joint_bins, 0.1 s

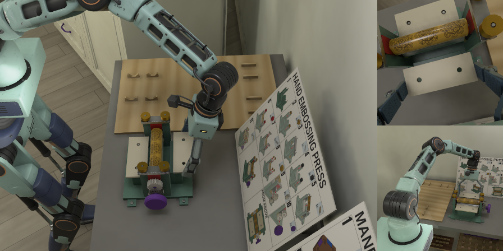R joints 3 64 -37 61 25 80 145, 548 -230 82, -31 0 -95, 0 100 0, 135. Torso joints 418. Base. Camera 575 -966 1046, -1 65 -76, 100 -2 -3

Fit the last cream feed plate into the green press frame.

125 123 127 142 127 121 125 229 128 128 128 128
